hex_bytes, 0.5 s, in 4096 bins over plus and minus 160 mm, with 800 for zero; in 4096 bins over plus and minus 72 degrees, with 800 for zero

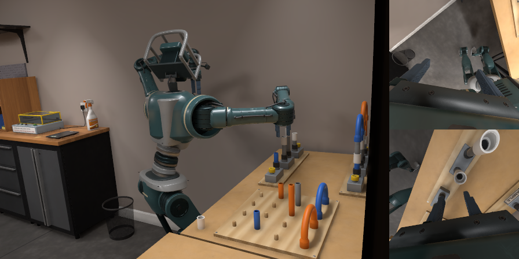R 412 391 1581, 1 100 0, 97 -1 23, 45. L -4 174 1861, 0 100 -1, 25 -1 -97, 110. Base. Camera 585, -2 21 98, 100 8 0

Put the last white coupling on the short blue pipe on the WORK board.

34F52B8CC80080080096E800800800800800800000800800800
